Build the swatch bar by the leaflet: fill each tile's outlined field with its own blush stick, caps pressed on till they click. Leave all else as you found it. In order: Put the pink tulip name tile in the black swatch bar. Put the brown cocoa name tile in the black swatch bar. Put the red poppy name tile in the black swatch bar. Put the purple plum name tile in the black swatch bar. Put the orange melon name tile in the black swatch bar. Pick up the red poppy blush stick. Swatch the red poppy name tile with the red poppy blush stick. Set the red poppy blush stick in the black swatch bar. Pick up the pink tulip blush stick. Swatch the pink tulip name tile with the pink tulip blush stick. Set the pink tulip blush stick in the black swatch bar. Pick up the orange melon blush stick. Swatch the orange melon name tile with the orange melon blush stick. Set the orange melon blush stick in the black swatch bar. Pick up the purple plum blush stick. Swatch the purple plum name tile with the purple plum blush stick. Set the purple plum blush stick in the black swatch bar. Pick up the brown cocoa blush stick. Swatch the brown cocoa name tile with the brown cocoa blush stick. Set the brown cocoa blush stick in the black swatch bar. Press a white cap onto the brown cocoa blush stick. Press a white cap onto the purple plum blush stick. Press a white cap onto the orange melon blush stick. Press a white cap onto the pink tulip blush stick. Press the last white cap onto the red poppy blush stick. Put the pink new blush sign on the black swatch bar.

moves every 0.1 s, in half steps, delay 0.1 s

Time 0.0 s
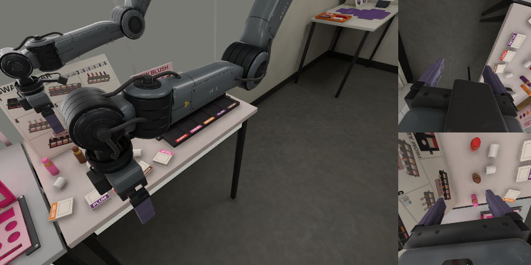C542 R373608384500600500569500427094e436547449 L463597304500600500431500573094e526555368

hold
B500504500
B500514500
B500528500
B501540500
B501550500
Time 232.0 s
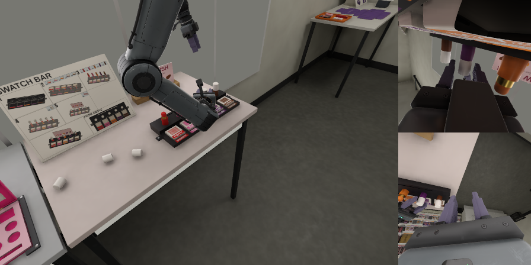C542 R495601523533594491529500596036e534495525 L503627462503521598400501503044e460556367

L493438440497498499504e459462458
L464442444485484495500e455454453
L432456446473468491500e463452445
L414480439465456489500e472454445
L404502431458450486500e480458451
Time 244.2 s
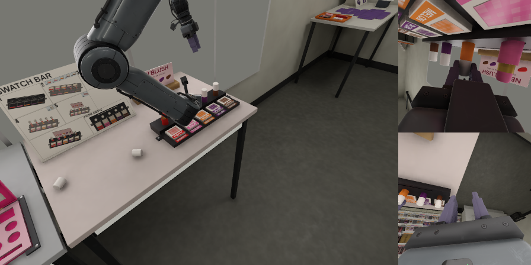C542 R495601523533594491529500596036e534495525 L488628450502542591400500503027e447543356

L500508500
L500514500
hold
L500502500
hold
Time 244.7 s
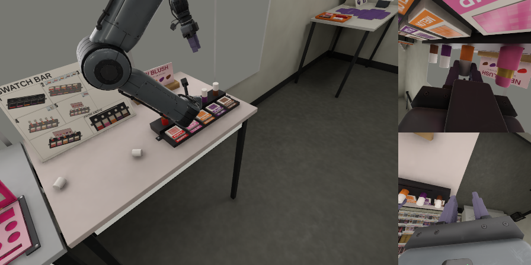C542 R495601523533594491529500596036e534495525 L488630450502542591400500503027e448544356

hold
L500500500500500500517
hold
hold
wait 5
L498486482
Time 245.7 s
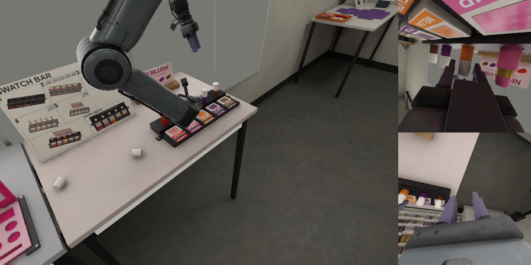C542 R495601523533594491529500596036e534495525 L488630450502542591400500503044e448544356

L495472463500498500504
L472460445496490500500
L444454443492476498500
L405462456485460495500e480454461
L382476468480446494500e482462476
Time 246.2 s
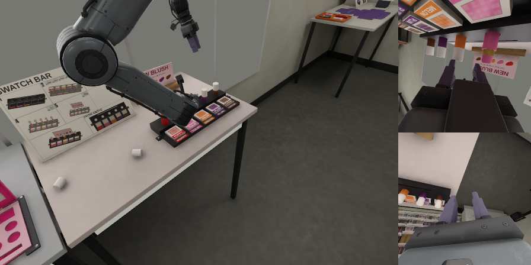C542 R495601523533594490529500596036e534495525 L479620438491547588401501489048e443533345

L379486466479438492500
L392492450479434490500
L409500432480432487500
L427506419480432484500
L443512408482434483500
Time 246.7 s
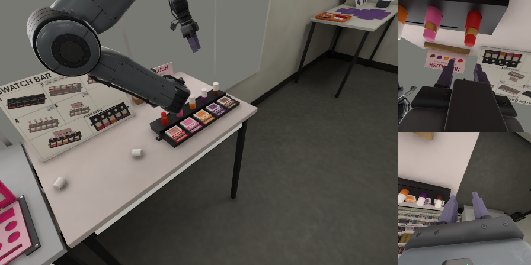C542 R495601523533594490529500596036e534495525 L449618424451566558425502434048e442527340

L459522395483434480500
L481534384486434478500e500484486
L499544380490438480500
L504552388493446481500
L502556404494454483500
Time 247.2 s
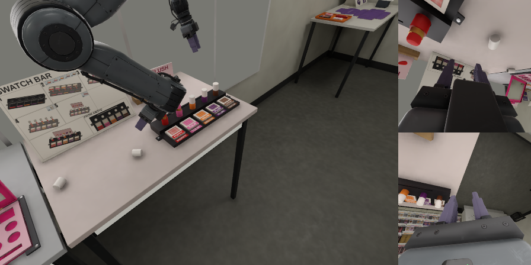C542 R495601523533594490529500596036e534495525 L442626394444581515476502403048e442521334

L492550439496472490500
L487542475498488497500
L491524494
L497506499499500498500
L500500500
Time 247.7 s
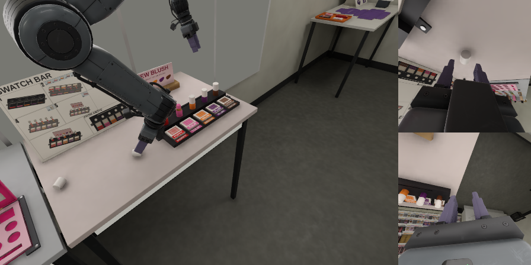C542 R495601523533594491529500596036e534495525 L440637383447585503494500400048e443521333

hold
L498504501
L488520500500496500500
L478536502500494500500
L475542502500494500500
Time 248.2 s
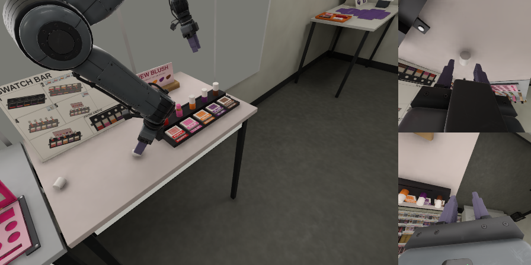C542 R495601523533594491529500596036e534495525 L438640383447585502496500400048e443523334

L477538501500492500500
L487524501
L496508500
hold
L502500499500500500460
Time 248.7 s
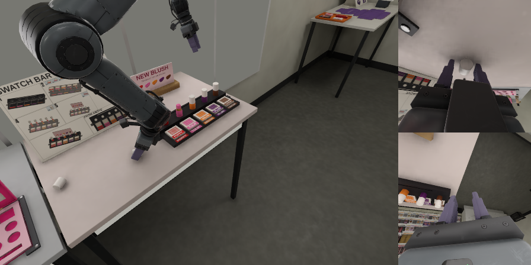C542 R495601523533594491529500596036e534495525 L434647383447585500500500400048e444526336

L500500500500500500460
L500500500500500500460
hold
L500500500500500500460
L500500500500500500469
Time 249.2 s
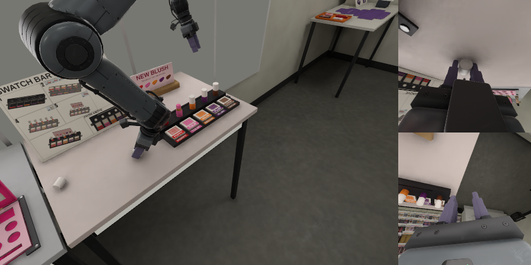C542 R495601523533594491529500596036e534495525 L434647383447585500500500400027e444526336

hold
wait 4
L503478501502500499500
L508456502502496496500
L529436501504484488500
L552426503506474480500
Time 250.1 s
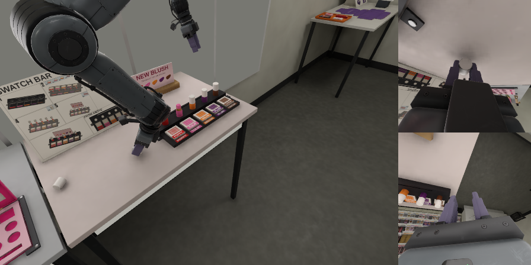C542 R495601523533594490529500596036e534495525 L436640383449586499503501400027e442519332

L562432503505468475500
L565442506507466474500
L568446506508464471500
L574444512512456466500
L578446519517450463500
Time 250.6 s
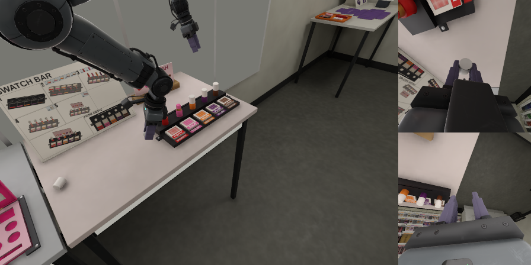C542 R495601523533594490529500596036e534495525 L456620386477597495540505408027e440510329

L575458528522446464500
L566472541526446467500
L557484552530446469500
L548494560534448471500
L539498565535448473500
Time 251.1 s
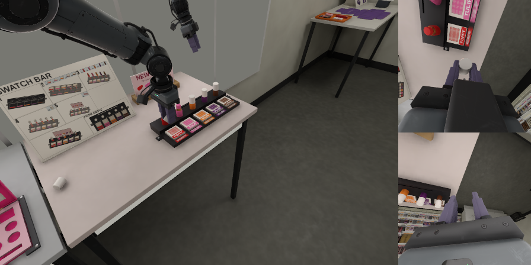C542 R495601523533594490529500596036e534495525 L472613396503599513578505437027e440503327

L530500569537446476500
L516504577540446481500
L506506587544446486500
L493508593544446491500e529564501
L480510596543446496500
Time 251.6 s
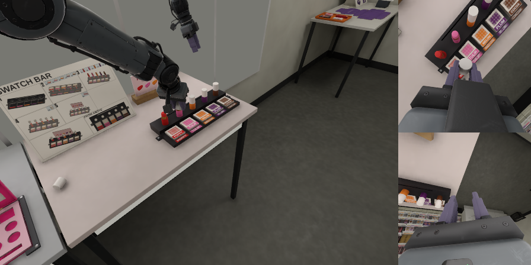C542 R495601523533594490529500596036e534495525 L478614417506586551599502485027e445512325

L474516593540450500500
L477524576536456501500
L485534547523472502500
L493536519510488501500
L496522505503496501500
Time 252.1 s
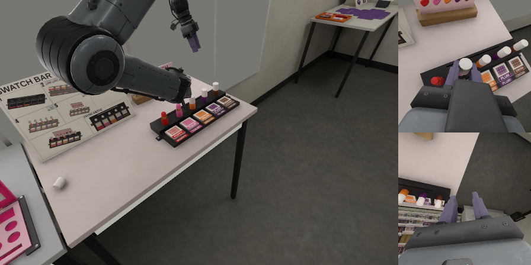C542 R495601523533594491529500596036e534495525 L473620436484567572598500522027e457533328

L498508501500498500500
hold
hold
L499512498
L499524498
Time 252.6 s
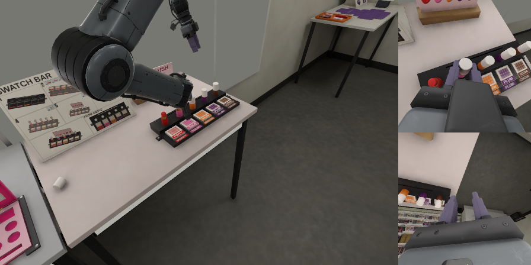C542 R495601523533594491529500596036e534495525 L473622436483567572597500523027e458534329

L501524502501500502500
L500516504
L499512503
L498510501
L501506497
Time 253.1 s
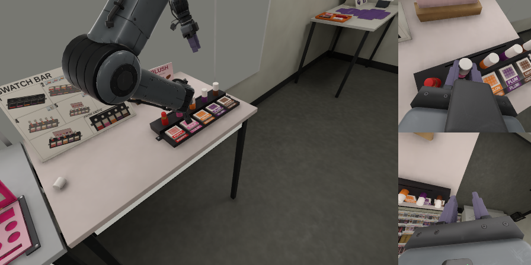C542 R495601523533594491529500596036e534495525 L473627437483567572597500523027e460537330

L502502492
L502502492508500502500
L501502497519500504500
L502504499522500505500
L502506499520500506500
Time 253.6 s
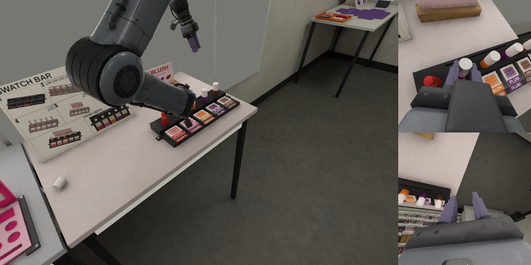C542 R495601523533594490529500596036e534495525 L473628436482559578597500523027e463538329

L500504500512500504500
hold
hold
L500502500
L501506502500500500510
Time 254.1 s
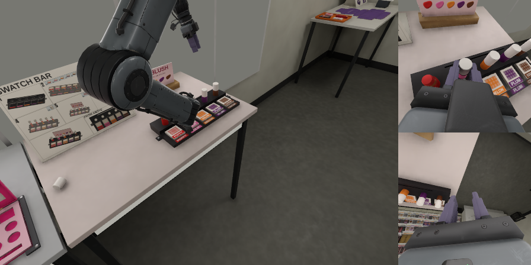C542 R495601523533594491529500596036e534495525 L473629436480553582597500523027e465540329

L501504502500500500505
L500502500
hold
L500500500500500500463
hold
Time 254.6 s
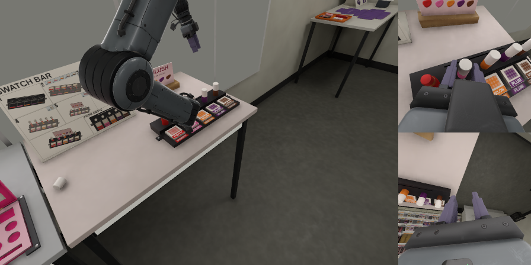C542 R495601523533594491529500596036e534495525 L473630436480553582597500523033e465540330

hold
hold
L500502500
L499508503499500498500
L498516504
L499516503497500499500
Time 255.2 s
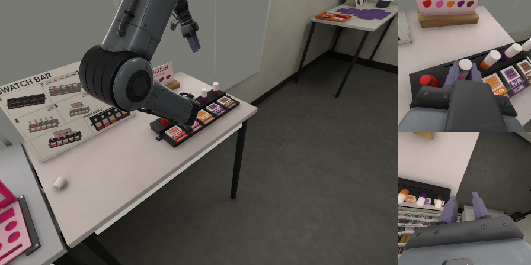C542 R495601523533594490529500596036e534495525 L473630436481553583597500523027e465540330

hold
L502508499
L501500497498500501500
L501492497500500500500
L501488497
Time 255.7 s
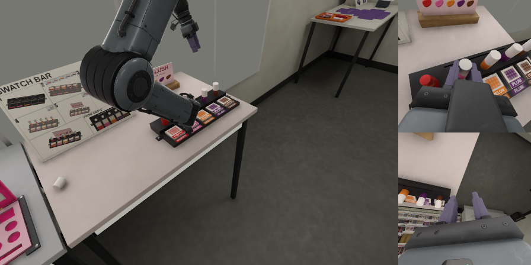C542 R495601523533594491529500596036e534495525 L473630436480553583597500523027e465540329

L499490498
L500496500
hold
hold
L500508500
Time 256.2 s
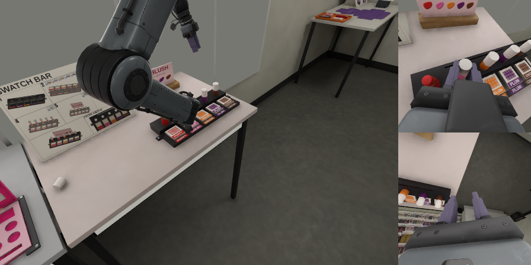C542 R495601523533594491529500596036e534495525 L473629436480553583597500523027e464539329

L500514500
hold
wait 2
L500500500500500500517
hold
hold
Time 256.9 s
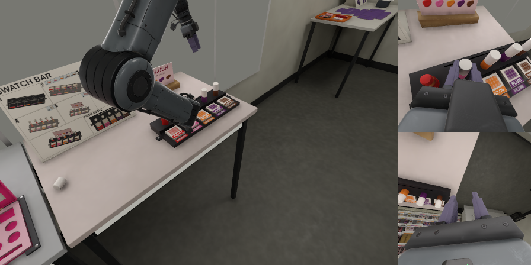C542 R495601523533594491529500596036e534495525 L473630436480553583597500523027e465540330

hold
hold
hold
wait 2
L504486483
L505470466500500500504
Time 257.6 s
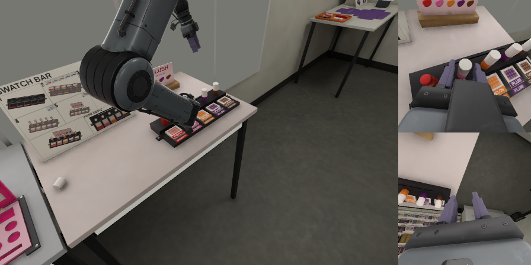C542 R495601523533594491529500596036e534495525 L474629435480553583597500523044e465539328

L493460440496502500500
L476458425492504498500
L444476420486506497500
L418498424482508497500
L407508424479508497500
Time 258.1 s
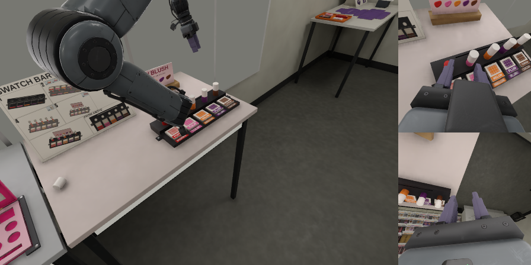C542 R495601523533594490529500596036e534495525 L465621417484560578598500520048e452518322

L404510424478508495500
L404510424478510495500
L404512424479510497500
L405512423477508498500
L407510424477508498500
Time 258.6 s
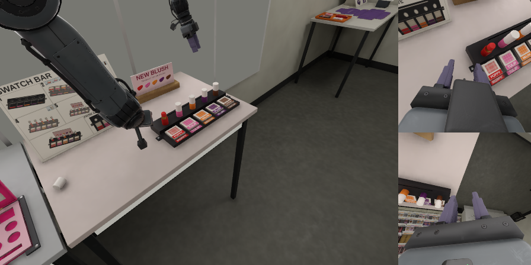C542 R495601523533594490529500596036e534495525 L438624396492576565599500511048e442500324

L404510424477508498500
L404510424477508498500
L407510424477508498500
L405510423478508500500
L405510423478510500500
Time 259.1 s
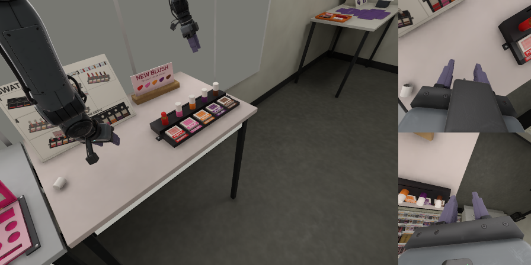C542 R495601523533594491529500596036e534495525 L411627375498588548600500503048e439496325

L405510423476510499500
L403508422477508501500
L405510423477508501500
L421516436479506501500
L438520452484506501500
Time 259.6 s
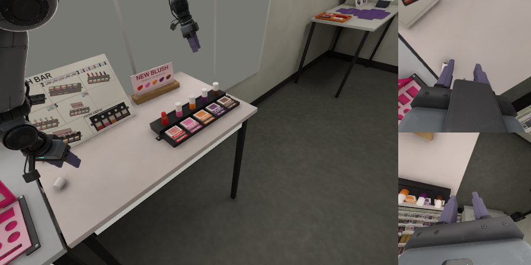C542 R495601523533594491529500596036e534495525 L384630353501596529600500495048e437510333

L450526463487506499500e473556584
L469536484491504501500e476552582
L481536500e490546566
L497524502
hold
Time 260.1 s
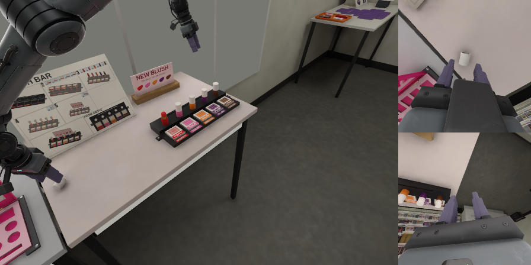C542 R495601523533594491529499596036e534495525 L375638348502598522600500492048e433523351

hold
hold
L503524505
L503544508
L501548513
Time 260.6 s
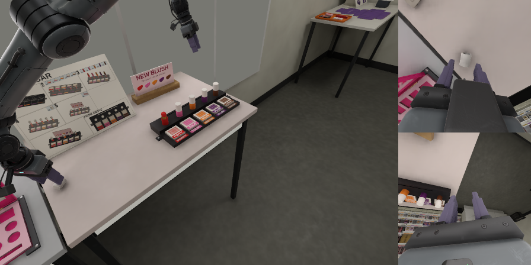C542 R495601523533594490529500596036e534495525 L375641348502598521600500492048e434529358

L499540510498502501500
L500522504497502499500
L501508502
hold
L500502500500500500460
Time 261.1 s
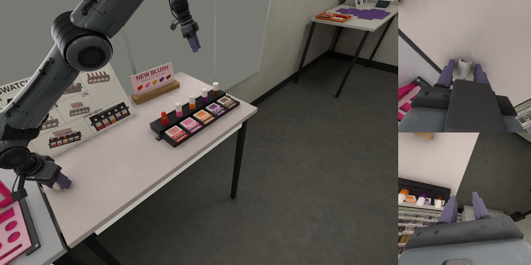C542 R495601523533594491529500596036e534495525 L375648350502598520600499491048e437535363

L500500500500500500460
L500500500500500500460
L499500498501500502460
L500500500500500500471
L500500500
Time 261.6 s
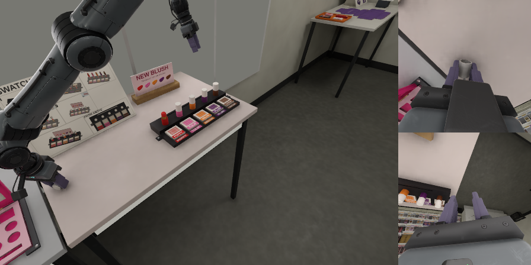C542 R495601523533594490529500596036e534495525 L375648350502598520600500491027e437535362

hold
hold
hold
hold
L502480496500498500500e480458468
L502454499e468416428
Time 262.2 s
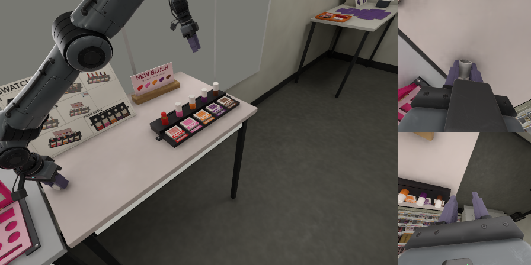C542 R495601523533594491529500596036e534495525 L376648350502598520600500491027e436532360

L497424502500504500500e479402404
L500406512498508501500e494402402
L503410541490522504500
L505426578482544509500
L509440603477556512500
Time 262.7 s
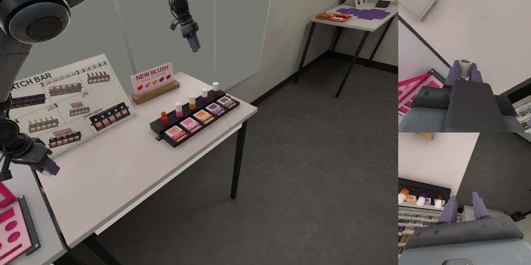C542 R495601523533594490529500596036e534495525 L376625359500599512596503473027e432507339

L510446605474558514500
L511450602475558516500
L515454602476560518500
L522460598476562522500
L529466593480564525500
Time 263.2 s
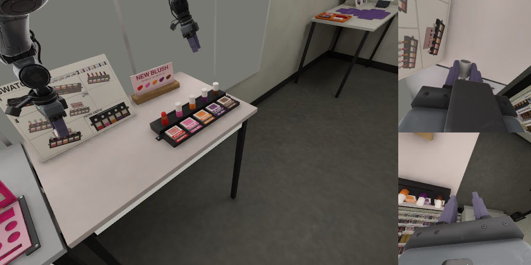C542 R495601523533594491529500596036e534495525 L380612385486599494569505428027e429503342

L537476583485564529500
L543484575489562531500
L550490570494562532500
L555494567497562533500
L557496559499558532500
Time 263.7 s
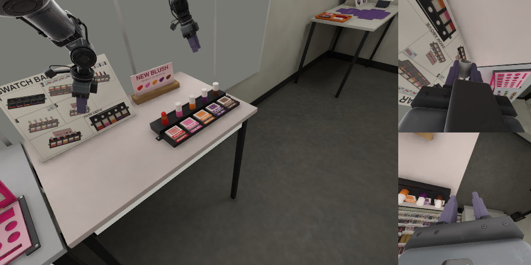C542 R495601523533594491529500596036e534495525 L392606407455589501512507401027e430503341

L556498550501554528500
L554498544503550527500
L554498537505546523500
L556498528507542522500
L558498524508542521500
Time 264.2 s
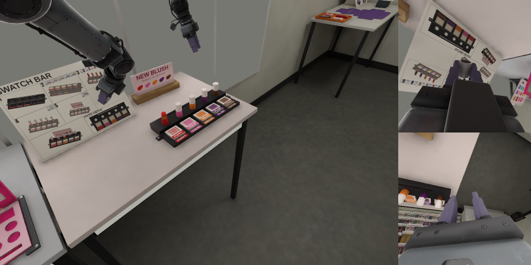C542 R495601523533594490529500596036e534495525 L408606420441576528463506407027e433505336

L574500524512550523500
L589500521518556524500
L606498513523560525500
L619496507526564526500
L627498502527564523500
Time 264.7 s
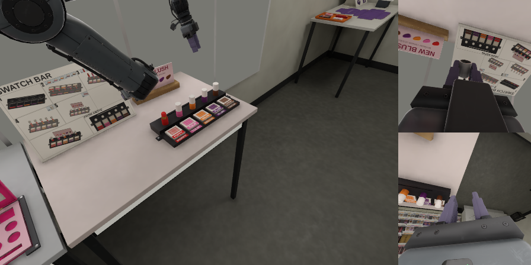C542 R495601523533594490529500596036e534495525 L436605424454554571417504444027e438513334

L628504499527562520500
L594538499521546515500
L554574499513528509500
L526576500507514503500
L506556498
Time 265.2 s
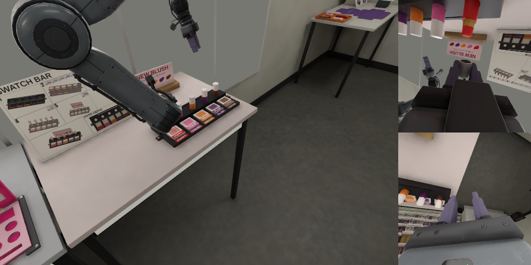C542 R495601523533594491529500596036e534495525 L458615424478537590403500477027e444528338

L499530498
L499510498
L500502500
hold
hold
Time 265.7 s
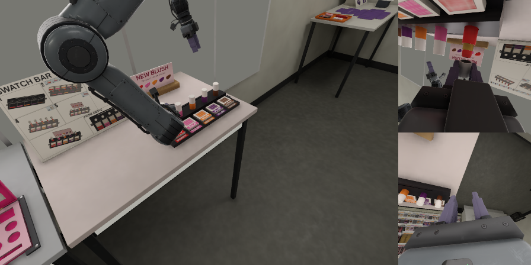C542 R495601523533594491529500596036e534495525 L458621424479537591403500477027e445531339

L500500500
L502504499
L502512499
L501520502
L499520503
L499516506
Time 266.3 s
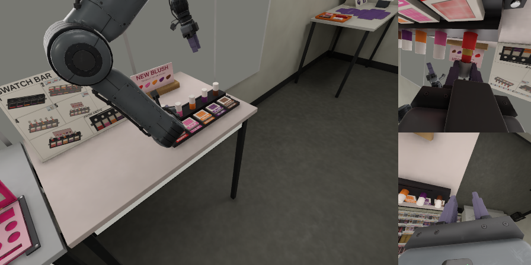C542 R495601523533594491529500596036e534495525 L458625424479537591403500477027e447533341

L499514503
L500512500498500501500
L502506496
L500502493500500500500
L500502493508500502500
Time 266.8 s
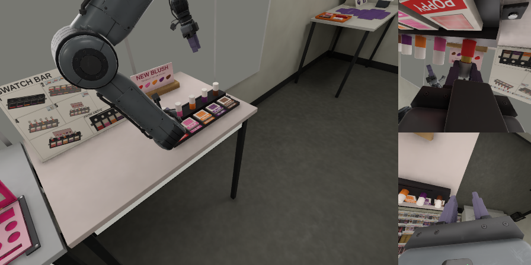C542 R495601523533594491529500596036e534495525 L458627424479537590403500477027e447535341

L501502497517500504500
L503504501522500505500
L500504500522500505500
L500502500514500503500
L500500500
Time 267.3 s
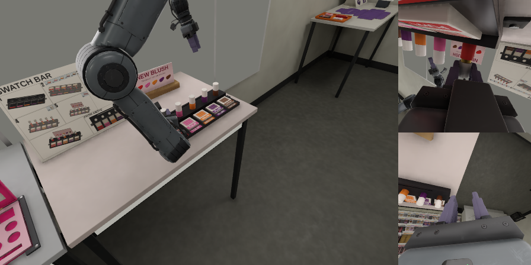C542 R495601523533594491529500596036e534495525 L458628423478521595403500478027e455544344

hold
hold
L500504500
L500506500500500500510e510504494
L500504500500500500505
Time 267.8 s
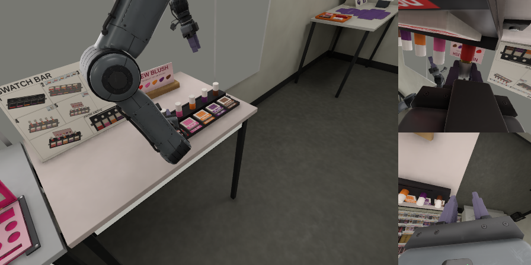C542 R495601523533594491529500596036e534495525 L458629423478520595403500477027e456544343

hold
hold
hold
hold
L500500500500500500468
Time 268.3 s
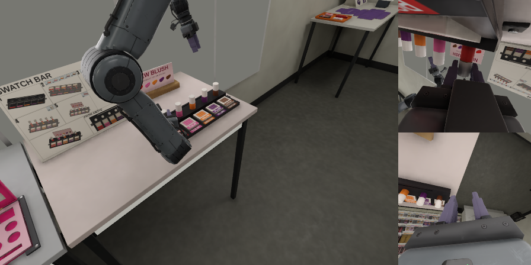C542 R495601523533594491529500596036e534495525 L458629423478520595403500477032e457544343

hold
hold
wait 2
L500508500498500501500
L500514500497500499500
L500514500
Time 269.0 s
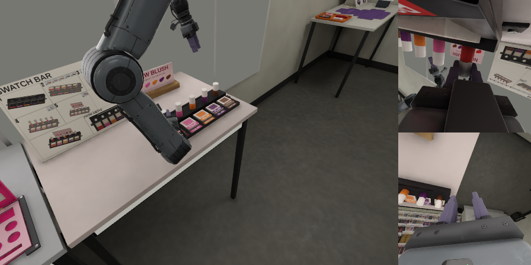C542 R495601523533594490529500596036e534495525 L458629423478520595403500477027e457545343

hold
L503506501
L502498499498500501500
L502492499
L500488500
